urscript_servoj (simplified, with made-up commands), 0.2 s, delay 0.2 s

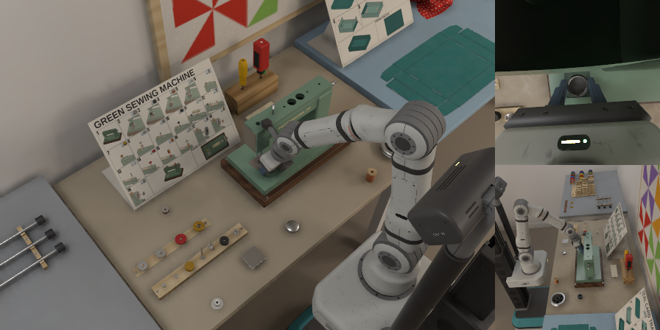R joints -8 6 130 -8 23 16, 500 52 860, 37 0 -93, -1 -100 0, 41. Torso joints 342. Base. Camera -146 721 2079, 45 -41 -79, -67 -75 0
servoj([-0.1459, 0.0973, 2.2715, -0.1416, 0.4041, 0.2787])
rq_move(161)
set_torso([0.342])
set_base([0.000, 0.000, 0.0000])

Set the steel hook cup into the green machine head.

servoj([-0.1468, 0.1006, 2.2772, -0.1453, 0.3977, 0.2828])
rq_move(184)
set_base([0.000, 0.000, 0.0001])
